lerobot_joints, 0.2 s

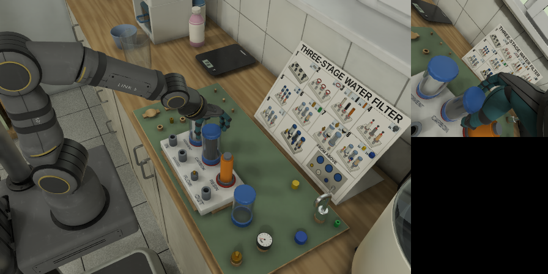R joints 26 -8 22 130 17 21 -19, 443 1 166, -1 0 -100, 100 3 -1, 64, tips 12 1 105, 18 77 105, 3 77 105. Torso joints 572. Base. Camera 133 -571 822, 32 61 -72, 89 -46 -1
{"j1.pos": 26.4, "j2.pos": -7.7, "j3.pos": 22.1, "j4.pos": 130.5, "j5.pos": 16.8, "j6.pos": 21.1, "j7.pos": -18.8, "grip.pos": 79, "thumb_x.pos": 12.4, "thumb_y.pos": 1.0, "thumb_z.pos": 104.6, "index_x.pos": 17.6, "index_y.pos": 77.4, "index_z.pos": 105.3, "middle_x.pos": 3.2, "middle_y.pos": 77.3, "middle_z.pos": 105.2, "t1.pos": 572.3, "forward.pos": 0.0, "left.pos": 0.0, "turn_left.pos": 0.0}

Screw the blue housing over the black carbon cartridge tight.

{"j1.pos": 19.2, "j2.pos": -4.0, "j3.pos": 8.9, "j4.pos": 127.2, "j5.pos": 40.8, "j6.pos": 30.2, "j7.pos": -62.6, "grip.pos": 79, "thumb_x.pos": 12.5, "thumb_y.pos": 1.1, "thumb_z.pos": 104.6, "index_x.pos": 17.6, "index_y.pos": 77.2, "index_z.pos": 105.3, "middle_x.pos": 3.2, "middle_y.pos": 77.2, "middle_z.pos": 105.2, "t1.pos": 572.3, "forward.pos": 0.0, "left.pos": 0.0, "turn_left.pos": 0.0}
